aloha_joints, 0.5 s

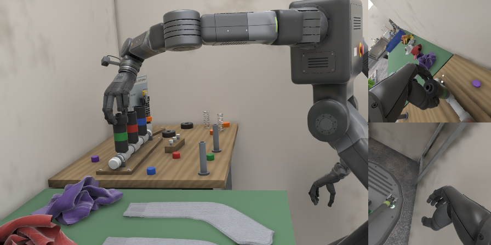R joints -41 14 -6 74 31 6 -17, 60 -281 477, 0 0 -100, 100 0 0, 40, tips 15 20 124, 21 74 126, 4 75 125, -12 75 122, -28 77 109. L joints 94 46 -102 78 65 -103 126, 527 409 955, 0 0 -100, 10 -100 0, 50, tips 16 -11 125, 24 -76 126, 6 -76 126, -10 -40 66, -21 -39 59. Torso joints 310. Base. Camera -281 1353 1180, 51 -84 -20, -86 -51 -6
[1.647, 0.804, -1.785, 1.360, 1.130, -1.794, 2.202, 0.52, 0.016, -0.011, 0.125, 0.024, -0.076, 0.126, 0.006, -0.076, 0.126, -0.010, -0.040, 0.066, -0.021, -0.039, 0.059, -0.713, 0.239, -0.102, 1.298, 0.548, 0.112, -0.293, 0.41, 0.015, 0.020, 0.124, 0.021, 0.074, 0.126, 0.004, 0.075, 0.125, -0.012, 0.075, 0.122, -0.028, 0.077, 0.109, 0.310, 0.000, 0.000, 0.000]

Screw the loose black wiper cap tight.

[1.677, 1.128, -1.805, 1.713, 0.946, -1.205, 1.350, 0.33, 0.016, -0.035, 0.120, 0.023, -0.064, 0.123, 0.006, -0.065, 0.122, -0.010, -0.040, 0.063, -0.020, -0.039, 0.056, -0.713, 0.239, -0.102, 1.298, 0.548, 0.110, -0.293, 0.41, 0.015, 0.020, 0.124, 0.021, 0.075, 0.126, 0.004, 0.074, 0.125, -0.012, 0.075, 0.122, -0.028, 0.077, 0.109, 0.310, 0.000, 0.000, 0.000]
